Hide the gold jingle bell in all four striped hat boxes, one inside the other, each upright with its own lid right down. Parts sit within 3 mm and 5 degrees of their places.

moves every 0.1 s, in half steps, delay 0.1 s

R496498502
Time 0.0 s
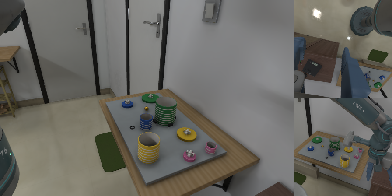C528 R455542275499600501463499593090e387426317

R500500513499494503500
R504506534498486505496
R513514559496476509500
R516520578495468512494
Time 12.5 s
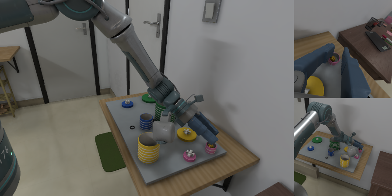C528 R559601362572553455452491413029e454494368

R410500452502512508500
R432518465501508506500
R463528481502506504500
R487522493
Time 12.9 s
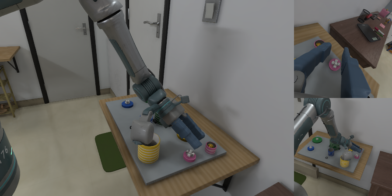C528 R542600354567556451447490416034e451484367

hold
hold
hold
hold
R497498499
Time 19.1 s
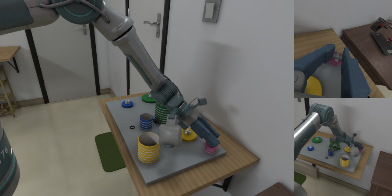C528 R563606363573557461461488409024e456497367

R496474500
R487454505500498500500
R470442516
R442448532500496500500
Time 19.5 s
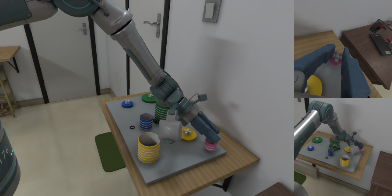C528 R562600364573557462462487409024e455493366

R421458548500494500500
R407468555500492500500
R403474557501492502500
R403478557501492502500
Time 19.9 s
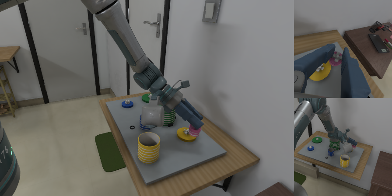C528 R546593374575557465466488407024e447480371

R403478557500492500500
R403480557500492500500
R403480557498492501500
R405482556498492501500
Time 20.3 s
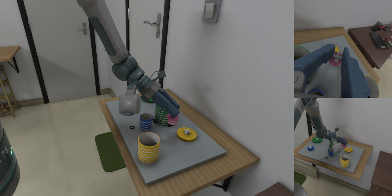C528 R527589385577557470472488405024e437470378

R411482553500492500500
R429488541501494502500
R451492528501496502500
R477496512
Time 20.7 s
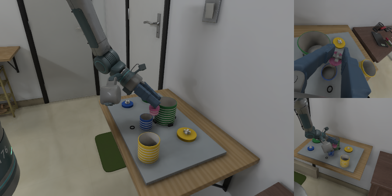C528 R511586395578557473476487404024e428464384

hold
R499498498
hold
hold
R482504500
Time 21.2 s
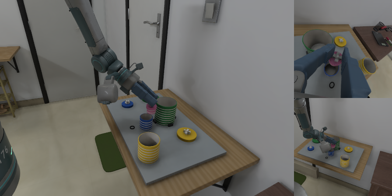C528 R510586397578557474477487404024e426463385

R468514503
R471530504
R485542501
R496548497
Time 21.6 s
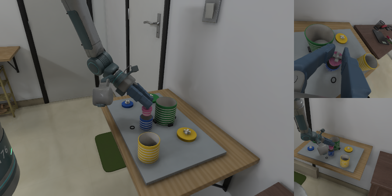C528 R505590398578557474477487404024e425465388

R498546496500498500500
R496536497
R497524499
R499512498
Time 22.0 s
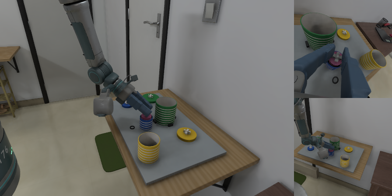C528 R505599398578557474477487403024e428472391

hold
hold
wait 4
R500496496
hold
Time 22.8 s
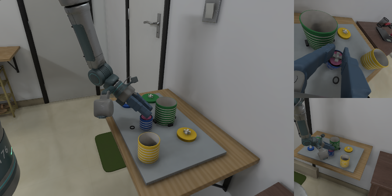C528 R505600398578557474478487403024e429473392

hold
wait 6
R497500499
R497504499500500500510
R497502499500500500504
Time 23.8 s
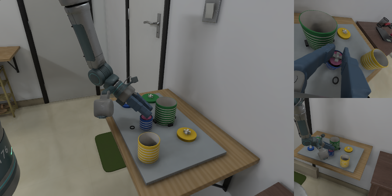C528 R505600397578557474478487403024e429473392

hold
hold
R498498496
hold
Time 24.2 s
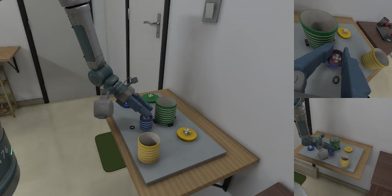C528 R505600398578557474478487403028e429474392

hold
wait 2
R494486505
R489476517502500499505
R473472543501498497500
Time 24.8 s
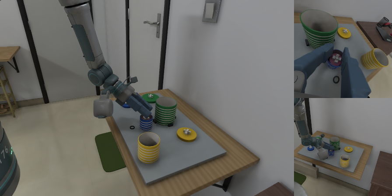C528 R504599398578557474478487403028e429473392

R459480569501496497512
R446490591501494497500
R442496600501494497503
R441502603501494497500
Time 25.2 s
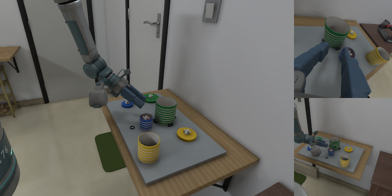C528 R496596413580556477480488403042e421472398

R443506602504494498500
R443512599504492498500
R445518594
R458526567502494499500
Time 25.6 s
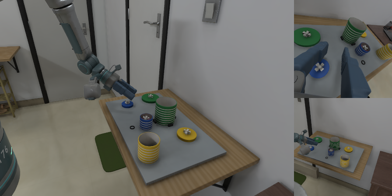C528 R485598434582555481484490402042e411476409

R476528537
R492518511
hold
R499498498
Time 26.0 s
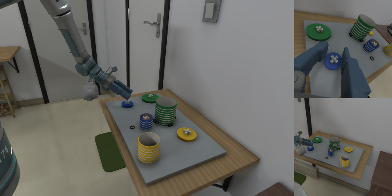C528 R481603442582554482485490402042e407483414

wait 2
R501510497500500500495
R499522498500500500493
R499526498
R499520498
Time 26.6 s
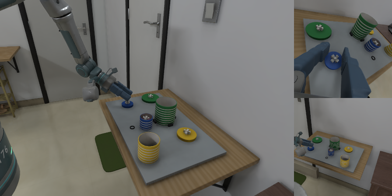C528 R481606442582555483486490402036e407485415

R498514496
R499510498
R499504498
R499500498502500499497
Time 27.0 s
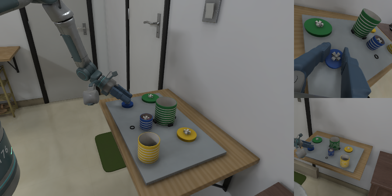C528 R481610442582555483486490402035e408488416

hold
R498498496500500500481
hold
R499498498
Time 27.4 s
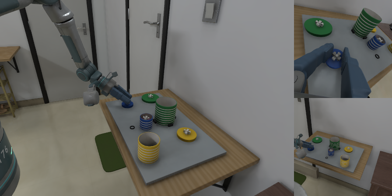C528 R481610442582554483486490402024e408488417

hold
hold
R499498498500500500490
hold
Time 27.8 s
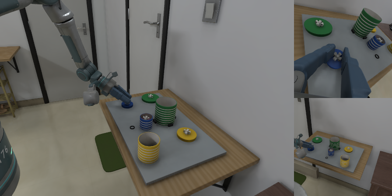C528 R481610442582554482486490402023e408488417

hold
R503478485
R509458470
R520448442
R529452417
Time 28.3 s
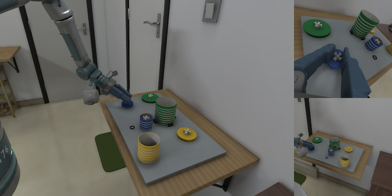C528 R482607440582555483486490401023e408485415

R535460403497500499500
R536464400
R532468402497502499500
R531470407
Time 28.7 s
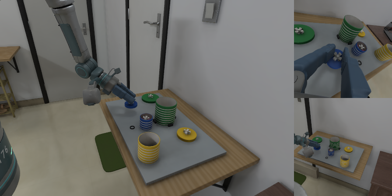C528 R488599422582555483487489401023e414474405

R525478426
R517486451
R508492476497500499500
hold
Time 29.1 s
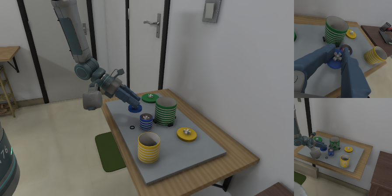C528 R493595408582555482486489402023e420469397

hold
hold
hold
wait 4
R513498486
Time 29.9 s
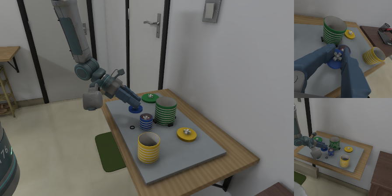C528 R493594407582554482486488402023e420468396

R530500475
R546500463
R551500460
R542498464
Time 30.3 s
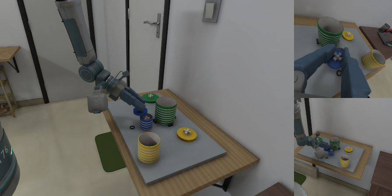C528 R500595402582554482486488402023e424469393

R528498476
R512502489
R504506495
R501510497
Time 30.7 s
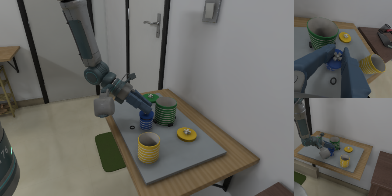C528 R505596398582554482486488402023e428470389

R499510498
R498514496
R496514497
R498516496
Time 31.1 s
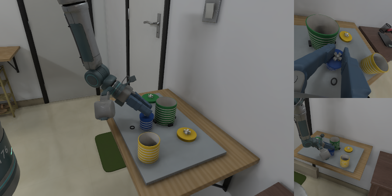C528 R505598398582554482486488402023e429472390

R499514498
hold
R498510496
hold
hold
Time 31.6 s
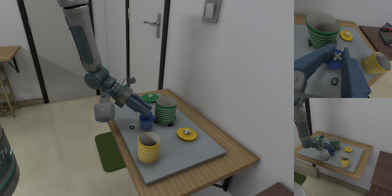C528 R505600398582554482486489402023e430474391

R498492496
R499474494
R501448481
R501428463
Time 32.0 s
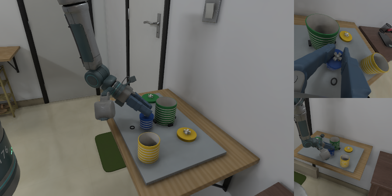C528 R505597398582554482486488402023e429472390

R504424435
R509430410
R510438393
R510442389
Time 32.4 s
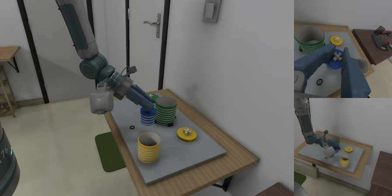C528 R507583384582555482487488402023e427459379

R510448389
R511456395
R508476417
R504492444
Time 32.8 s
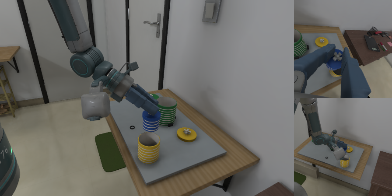C528 R509574363582555482487488402023e426449363

R501502472
hold
hold
hold
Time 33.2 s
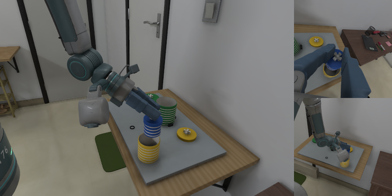C528 R509574358582554482486488402023e427449358

R497496499
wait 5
R498498501
hold
hold
hold
R488512495
R480530492
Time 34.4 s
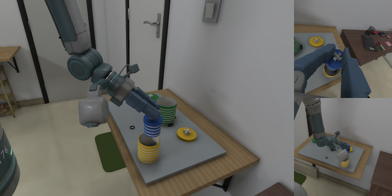C528 R509574358582554482486488402023e427449358

R483554493
R494566497
R500570500
R500560500
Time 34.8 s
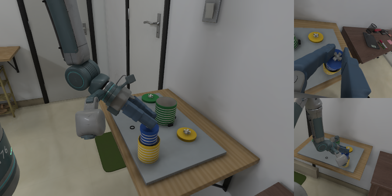C528 R507584357582554482486488402023e434456361

R496544500
R495528498
R497512499
hold
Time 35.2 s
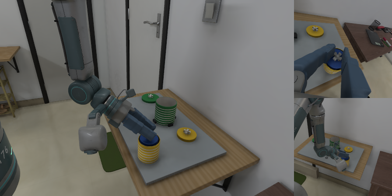C528 R507594357582554482486488402023e440464364

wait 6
R497498499
R499500498
R500502500
R502502499500500500510
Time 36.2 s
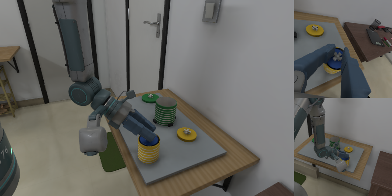C528 R507595357582554482486488402023e441465364

R500500500500500500503
hold
hold
hold
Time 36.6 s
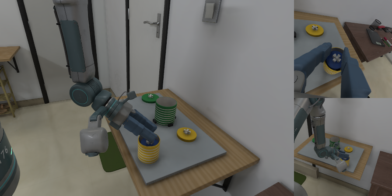C528 R507595357582554482486488402032e441466364

hold
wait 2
R504486503
R512476510500498500506
R536478526501494502500
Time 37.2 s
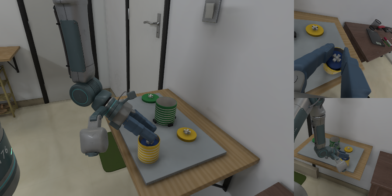C528 R508595357582554482486488402026e441465364

R559488544501488502510
R582500559502484504500
R591510566500482504503
R597514569500482504500
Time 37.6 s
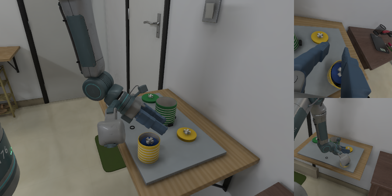C528 R519593365582556488493488401039e441465363

R595518570500482504500
R591522567502482504500
R584530562502482504500
R560534546502486504500
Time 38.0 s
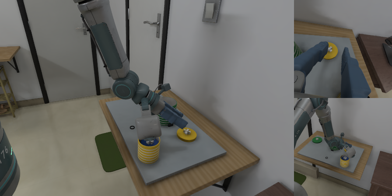C528 R538597379581559497505488401042e446473365

R534532525
R510520511
R502508504500498500500
R498498501
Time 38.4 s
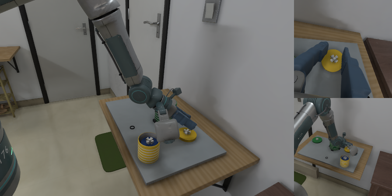C528 R547604385580560502511489401042e450482366

hold
hold
hold
R497510499500500500496
R497522499500500500493
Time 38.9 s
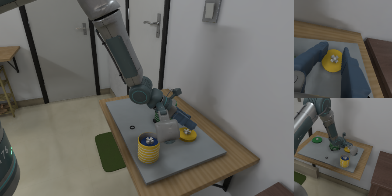C528 R547604385580560503512489401042e450482366

R497528499
R499520498500500500497
R499514498
R497510499
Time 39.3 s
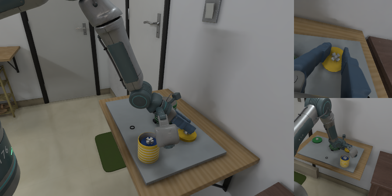C528 R547609385580560503512489401034e452486367

R497506499
hold
hold
R497496499502500499482
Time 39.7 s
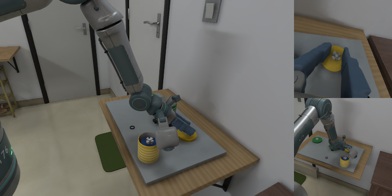C528 R547610385580560503512489401034e452487367

hold
hold
hold
hold
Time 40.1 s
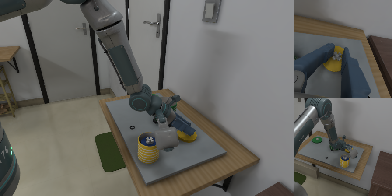C528 R547610385580560503512489401024e452487367

hold
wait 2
R488474490500502500500
R475448477497504499500
R455428456497508499500
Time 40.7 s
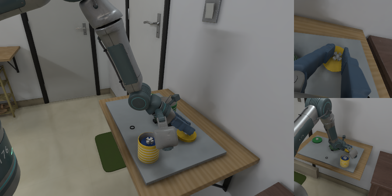C528 R546608384580560503511489401024e452486366

R437428440498512501500
R427432430500514500500
R423436425498514501500
R422446423497516499500
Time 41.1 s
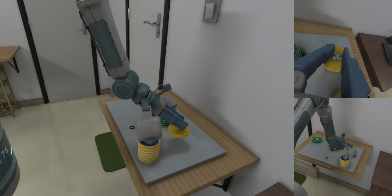C528 R534594373580560496504489401024e445470362

R425456426497514499500
R442482445497512499500
R464504465498508501500
R485512483
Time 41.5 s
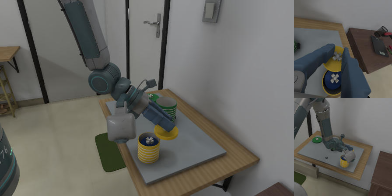C528 R520587360580560489495487401024e438459357

hold
hold
hold
hold
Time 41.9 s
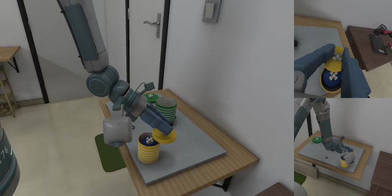C528 R519589359579560488494487401024e439460357

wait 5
R470498495
R443500489
R431500489
R445502490
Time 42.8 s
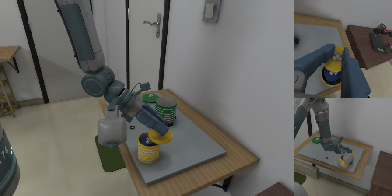C528 R514589358579560488495487401024e438458357

R469506496
R487510498
R497512499
R499512498
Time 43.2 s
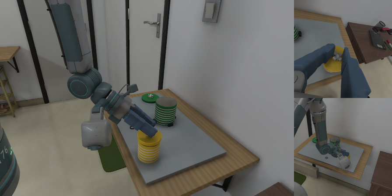C528 R507590357579560488494487401024e437458358

R497512499
R497512499
R497514499
R498516501
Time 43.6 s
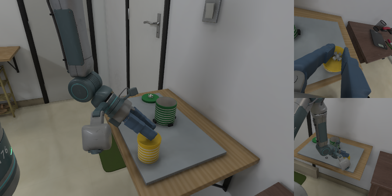C528 R507593357579560488494487401024e439460359

R500512500
hold
hold
R497494499
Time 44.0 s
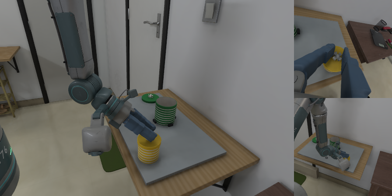C528 R507594357579560488494487401024e440462359

R498480501
R501456506
R504438516
R510430540
